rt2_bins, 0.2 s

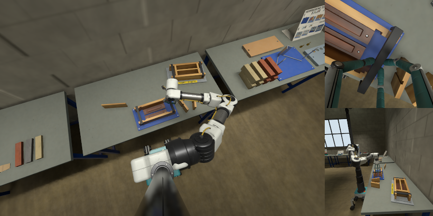R 443 -218 124, 2 -3 -100, 5 -100 4, 19, tips 0 -16 201, 10 11 203, -10 11 202. Base. Camera 30 -25 1155, 35 -10 -93, -28 -96 0

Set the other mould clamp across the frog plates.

0 128 128 121 128 128 128 251 128 128 128 128 128 128 128 128 128 128 128 128
